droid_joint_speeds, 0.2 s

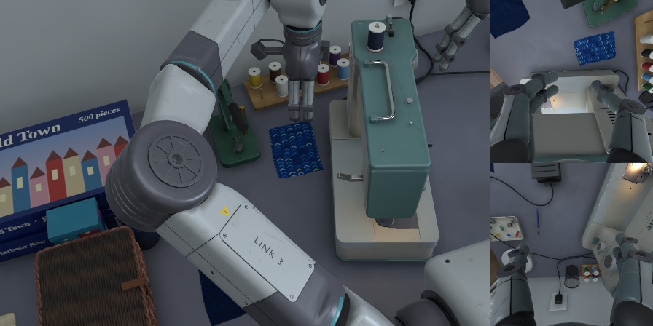R joints 134 36 -82 87 -73 111 146, 579 -126 281, 0 0 -100, 0 100 0, 126, tips 0 -75 146, 12 74 147, -12 74 147. L joints -21 143 54 88 -54 89 13, 614 182 232, -1 0 -100, 90 -43 -1, 50, tips 0 39 146, 12 -28 147, -12 -28 147. Torso joints 76. Camera -62 419 947, 63 -11 -77, -28 -95 -9

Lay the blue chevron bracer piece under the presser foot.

[0.00, 0.00, 0.00, 0.01, 0.00, 0.00, 0.00, 0.00, 0.000, 0.000, 0.000, 0.000, 0.000, 0.000, 0.000, 0.000, 0.000, -0.40, -0.01, 0.18, -0.06, -0.28, -0.14, 0.64, 0.71, 0.000, -0.041, 0.000, 0.000, 0.016, 0.000, 0.000, 0.016, 0.000, 0.002]
